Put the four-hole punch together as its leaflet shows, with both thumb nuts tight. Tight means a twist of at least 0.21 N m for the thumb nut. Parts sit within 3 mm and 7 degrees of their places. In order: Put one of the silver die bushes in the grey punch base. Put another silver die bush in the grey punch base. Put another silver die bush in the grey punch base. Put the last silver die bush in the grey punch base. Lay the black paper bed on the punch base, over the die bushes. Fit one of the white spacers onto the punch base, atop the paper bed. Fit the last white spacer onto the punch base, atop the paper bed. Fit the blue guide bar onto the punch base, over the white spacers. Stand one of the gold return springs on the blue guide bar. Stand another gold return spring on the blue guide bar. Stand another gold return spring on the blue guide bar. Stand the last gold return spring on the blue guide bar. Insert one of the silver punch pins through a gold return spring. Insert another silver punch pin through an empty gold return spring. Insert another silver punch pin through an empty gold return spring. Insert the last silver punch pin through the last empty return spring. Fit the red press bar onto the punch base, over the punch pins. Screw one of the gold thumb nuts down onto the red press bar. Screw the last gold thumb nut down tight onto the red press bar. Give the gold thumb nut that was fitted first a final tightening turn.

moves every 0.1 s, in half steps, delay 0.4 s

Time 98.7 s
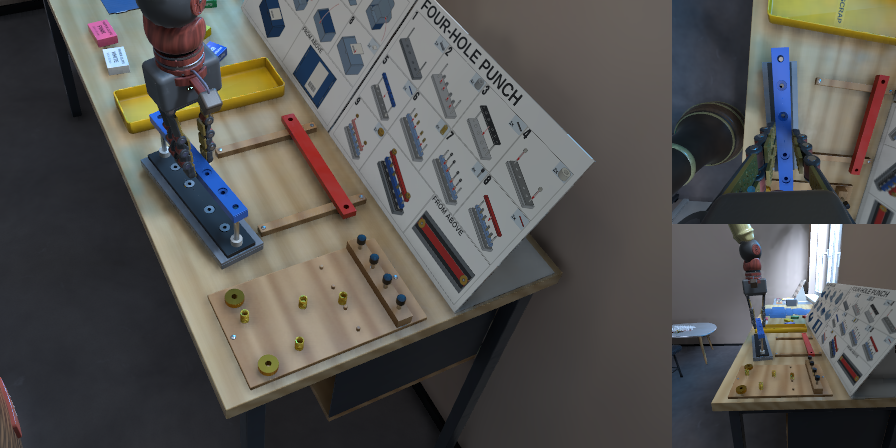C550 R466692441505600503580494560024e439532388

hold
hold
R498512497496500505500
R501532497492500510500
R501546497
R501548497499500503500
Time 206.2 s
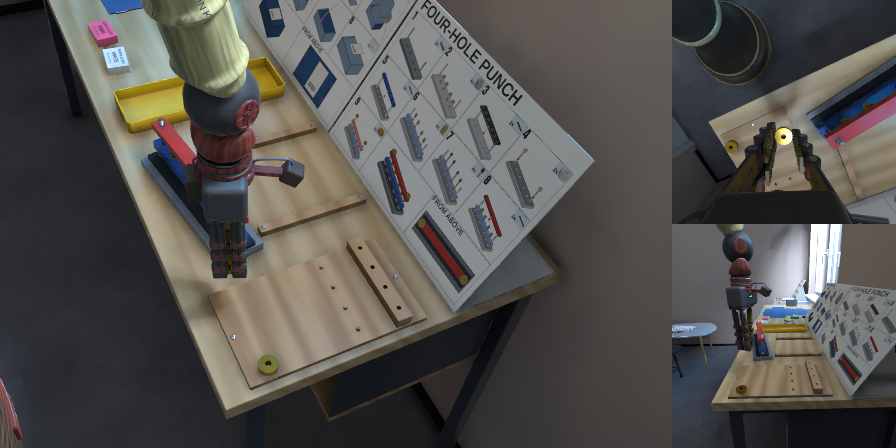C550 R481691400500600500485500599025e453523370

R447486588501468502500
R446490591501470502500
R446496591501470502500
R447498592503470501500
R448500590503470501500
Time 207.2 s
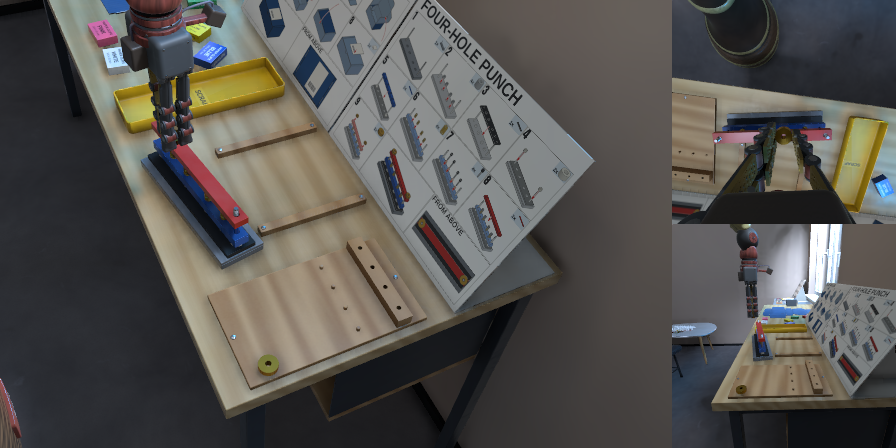C550 R454681447500600499435501576025e431527390

R497512502
R501500497503500501500
hold
hold
hold
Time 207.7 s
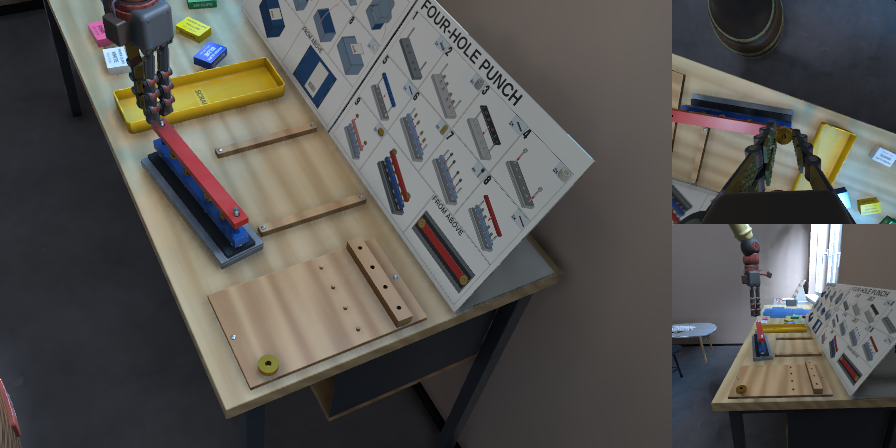C550 R446685461500600499424501565025e427534396

hold
hold
hold
hold
hold
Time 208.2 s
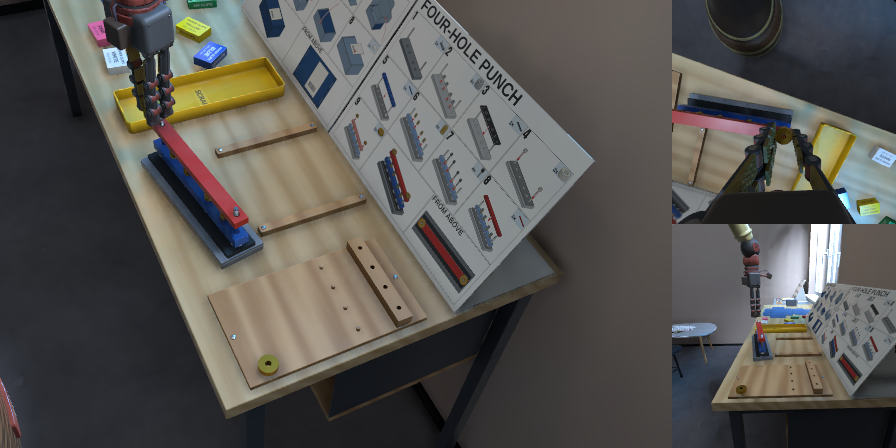C550 R447685461500600500424500565025e427534396

R502498499
R504500502
R505502504
R505502504
R505500504
R505500504
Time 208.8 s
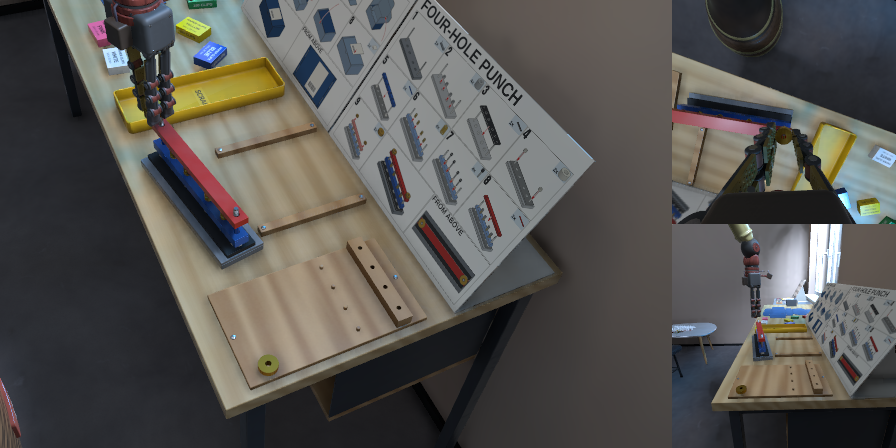C550 R447686461500600500424500565025e428535396

R504502502
R503504501
R502502499
R499500498
R499500498
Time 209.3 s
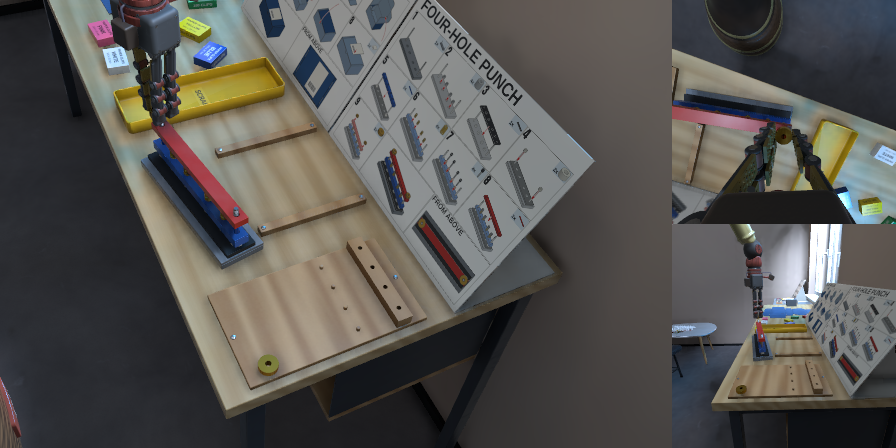C550 R449687463500600500424500565025e428537397

R498500497
hold
R500498496
R501502497
R501504497
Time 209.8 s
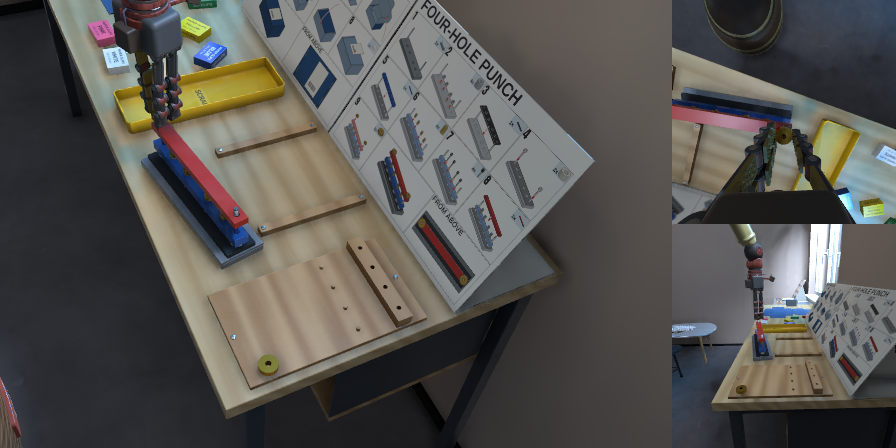C550 R449689463500600500424500565025e429538398

R499506498
R498504497
R500496496
hold
hold
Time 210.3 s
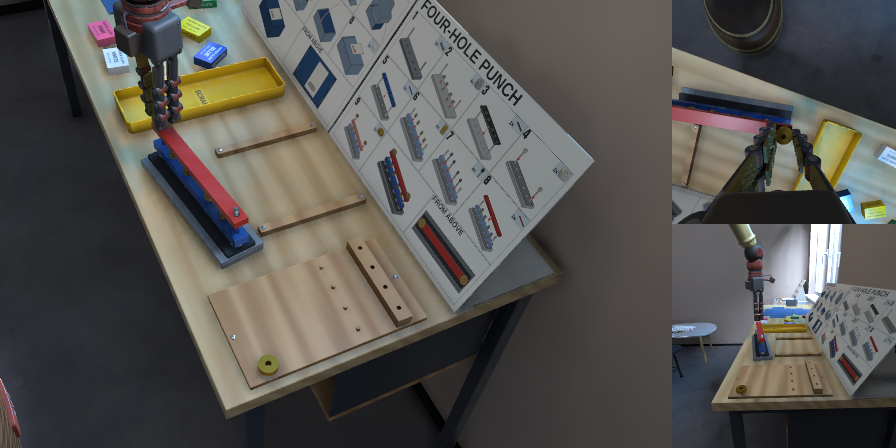C550 R449690464500600500424500565025e429540398

hold
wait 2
R500496496500522500500
R501496497500548500500
R501496497500574500500
R501496497500594500500
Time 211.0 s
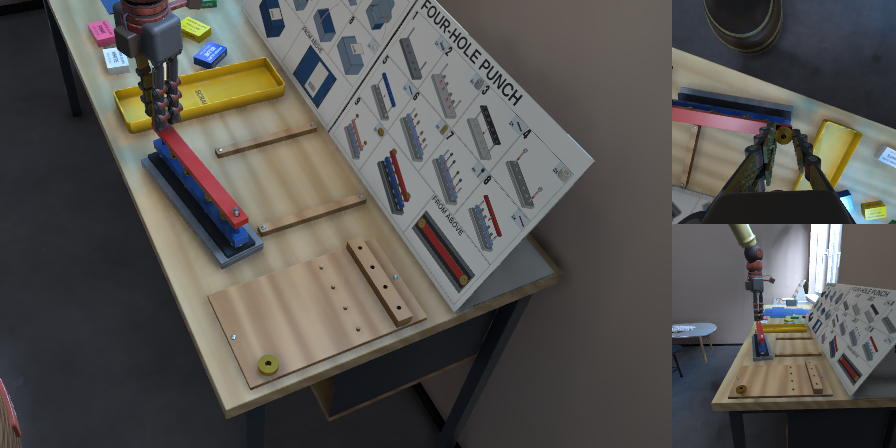C550 R449690463500600500424500565025e429540398

R501496497500606500500
R501496497500608500500
R501496497500608500500
R500496496500608500500
R500496496500608500500
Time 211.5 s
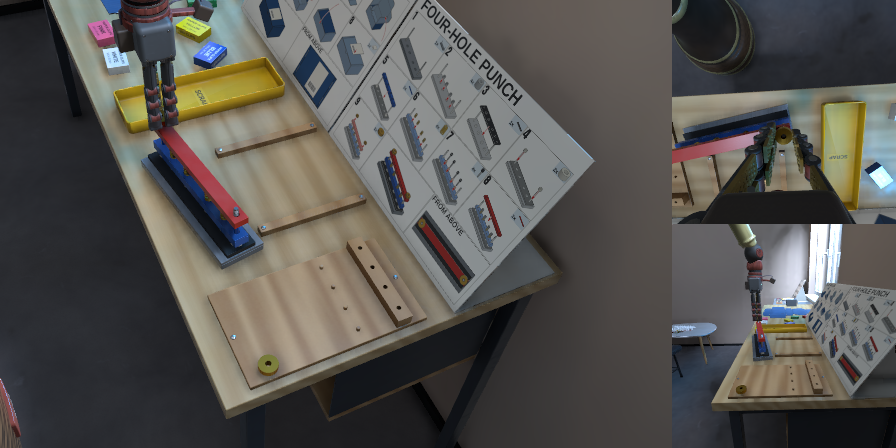C550 R449690464500600500474500597025e429540398

R500496496500608500500
R500496496500608500500
R500496496500608500500
R500496496500608500500
R500496496500608500500
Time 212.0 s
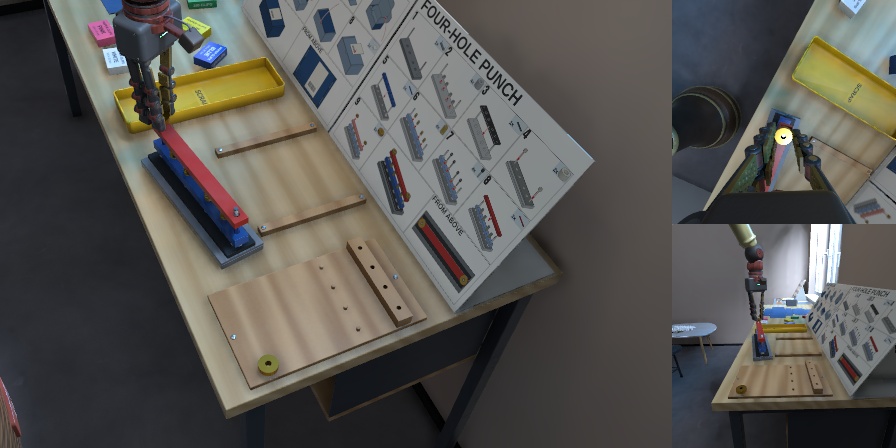C550 R449690464500600500567500574025e429540399

R500496496500606500500
R500496496500606500500
R500496496500606500500
R500496496500608500500
R500496496500608500500
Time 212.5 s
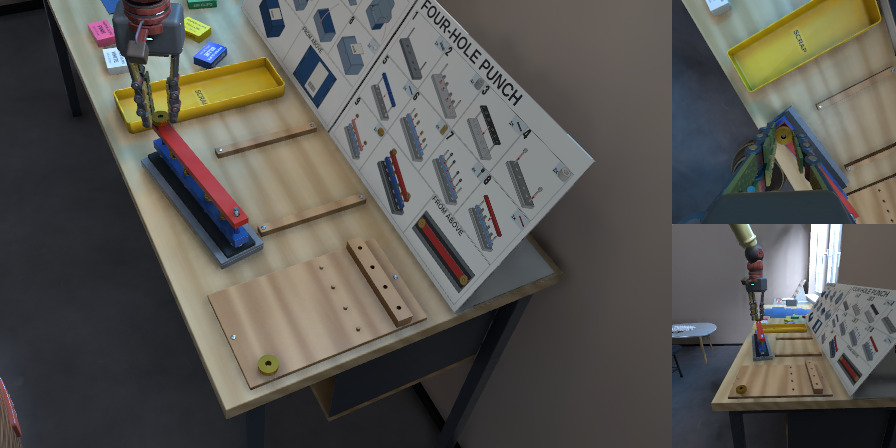C550 R449690464500600500599500484025e429540398

R500496496500606500500
R500496496500606500500
R500496496500606500500
R498496497500606500500
R498496497500608500500
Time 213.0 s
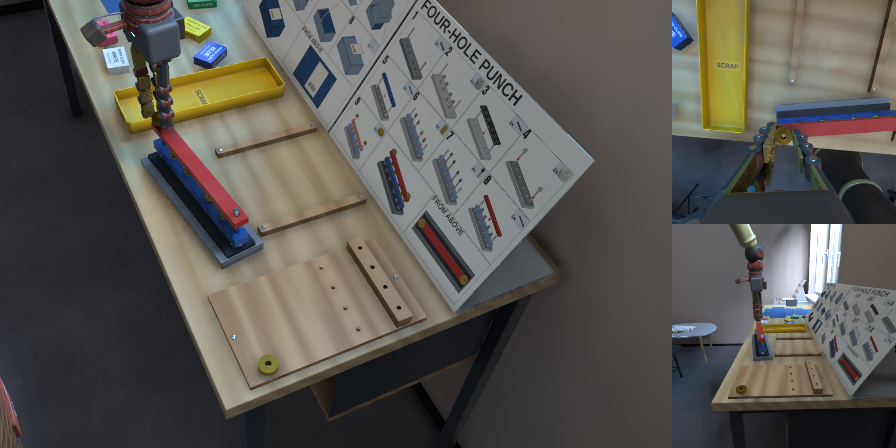C550 R449690463500600500540500408025e429540398

R498496497500608500500
R498496497500606500500
R498496497500606500500
R498496497500604500515
R500496496500586500512
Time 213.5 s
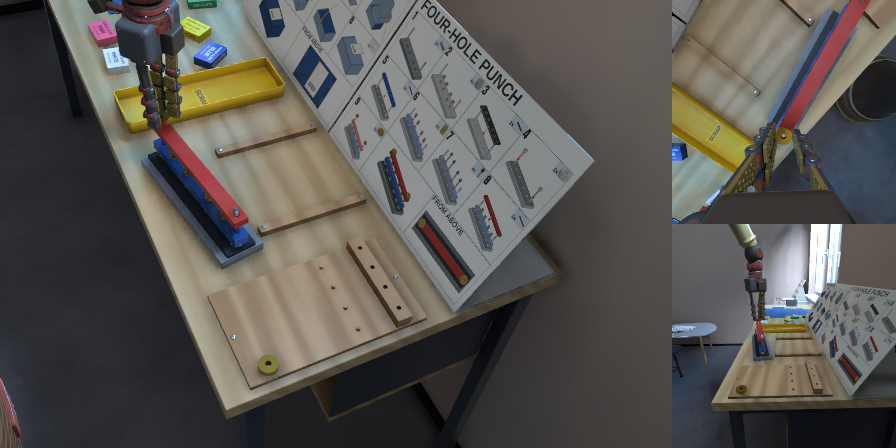C550 R449691463500600500445500416025e429540398

R500496496500562500500
R500496496500532500500
R500496496500510500500
hold
hold
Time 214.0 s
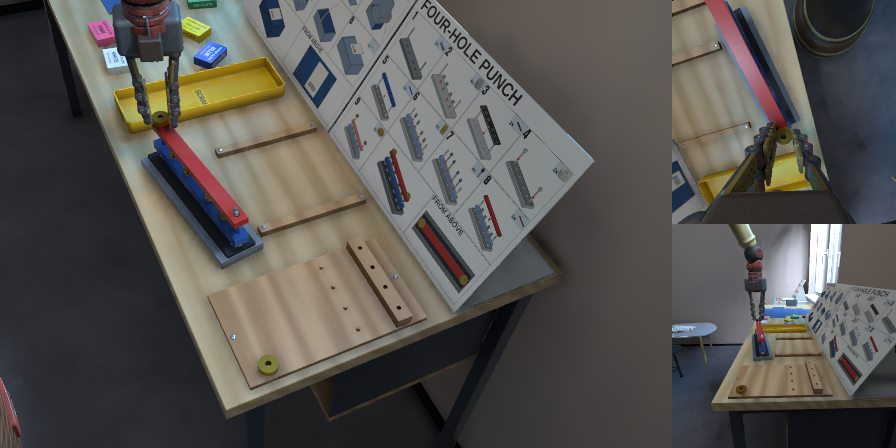C550 R449691463500600500401500489025e429540398

hold
hold
R499496498500478500500
R501496497500452500500
R501496497500424500500
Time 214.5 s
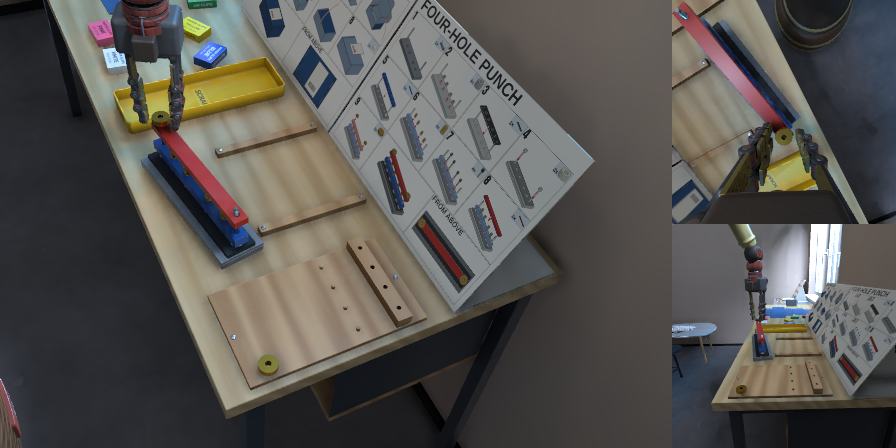C550 R449691463500600500400500498037e429540398

R501496497500404500500
R499496498500394500500
R498496497500392500500
R500496496500390500500
R500496496500390500500
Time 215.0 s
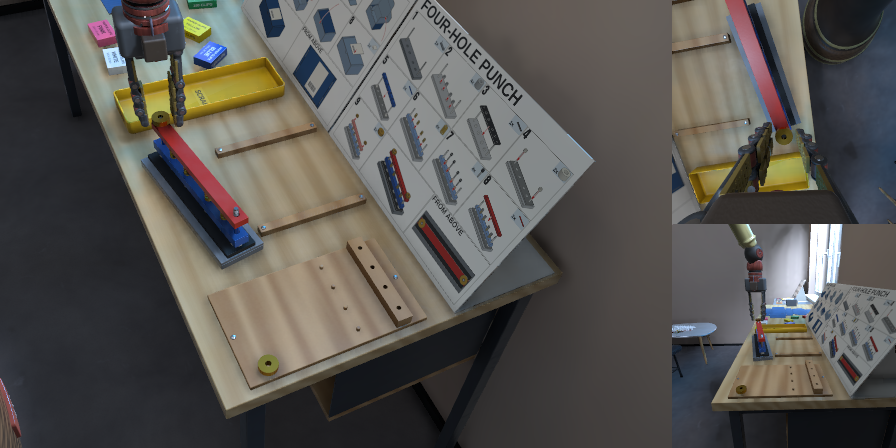C550 R449691463500600500414500449037e429540399

R501496497500392500500
R501496497500392500500
R501496497500392500500
R499496498500392500500
R499496498500392500500
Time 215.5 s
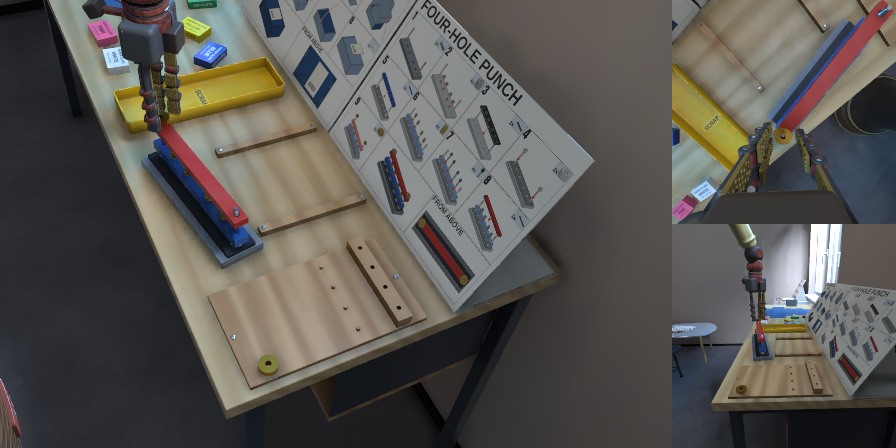C550 R449691463500600500498500400037e429540399

R499496498500392500500
R500498496500392500500
R500498496500392500500
R501496497500392500500
R499496498500392500500
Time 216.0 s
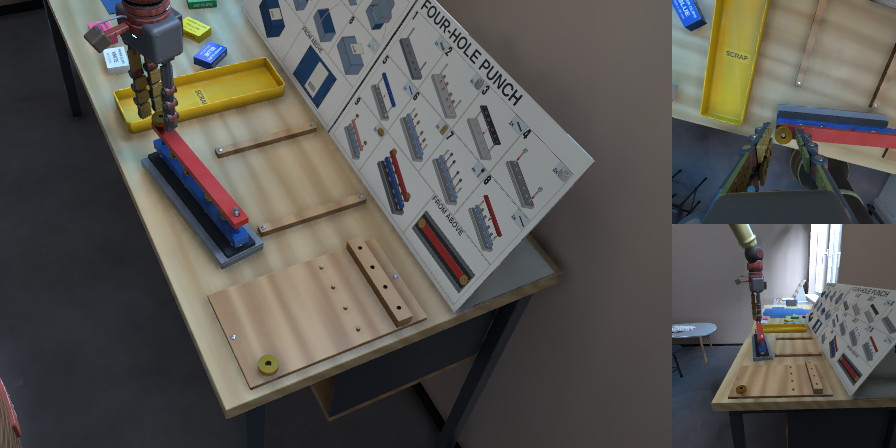C550 R449691463500600500583500445037e429540399

R499496498500392500500
R498496497500390500500
R499496498502390499500
R499496498500392500500
R498496497500392500500
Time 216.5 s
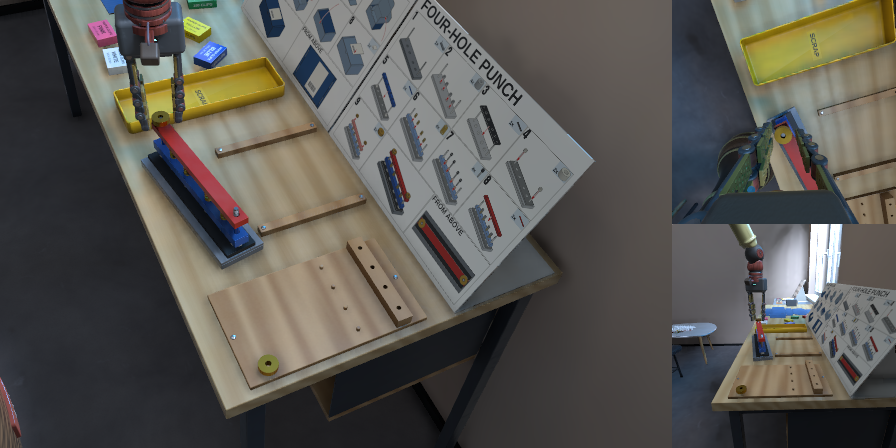C550 R449691463500600499591500541037e429540399

R499496498500392500500
R498496497500392500500
R498496497500392500500
R500496496500392500500
R501496497500396500481
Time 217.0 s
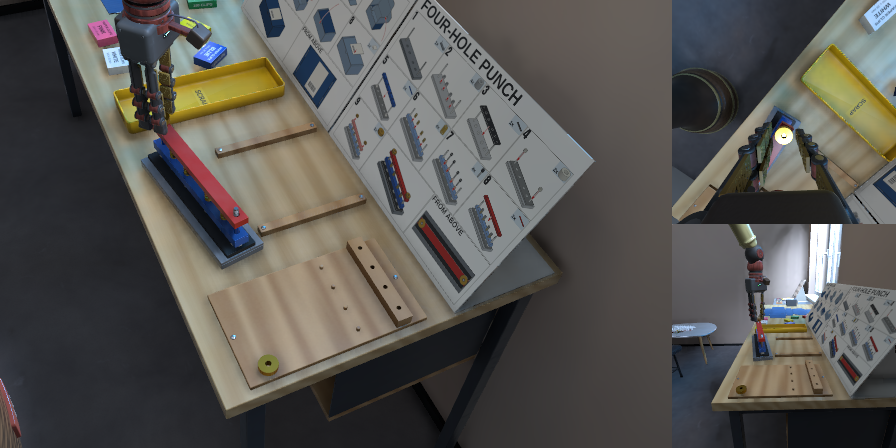C550 R449691464500600499513501599037e429540399

R501496497501414502500
R499496498503442501500
R498496497502488499500
R498496497500534500500
R501496497500574500500
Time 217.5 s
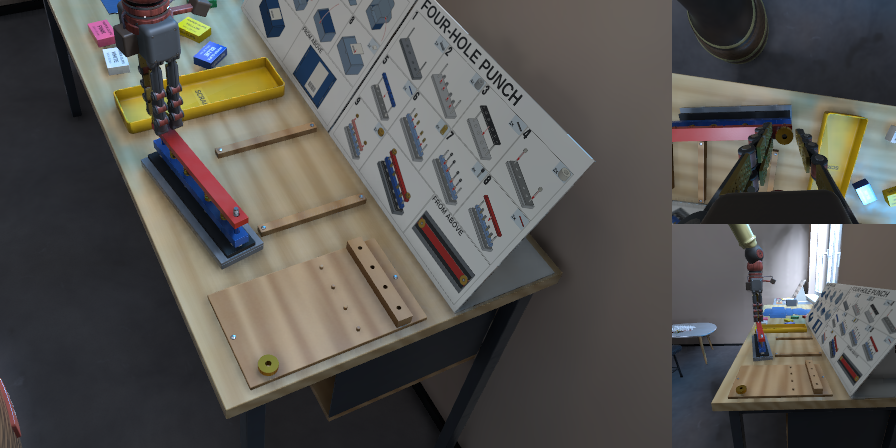C550 R449691463500600499428500569037e429540399

R501496497500598500500
R502496496500608500500
R502496496500608500500
R502496496500608500490
R502496496500610500500
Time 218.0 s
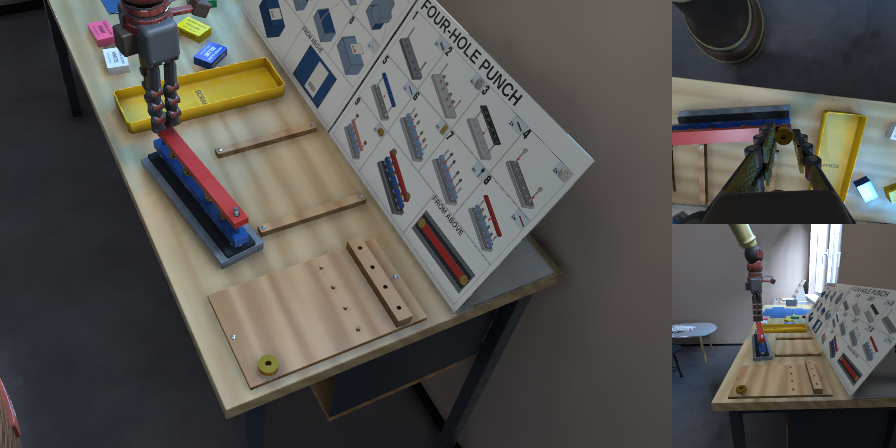C550 R449691464500600500458500591026e429540399

R501496494500610500500
R501496494500608500500
R501496494500608500500
R501496494500608500500
R501496494500608500500
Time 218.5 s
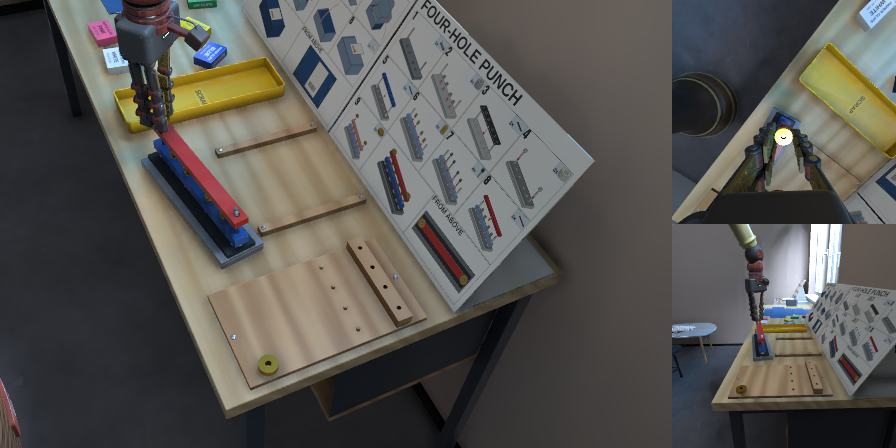C550 R449691464500600500555500584025e429540399

R501496494500610500500
R501496494498610501500
R500496496500608500500
R499496494500608500500
R500496496500608500500
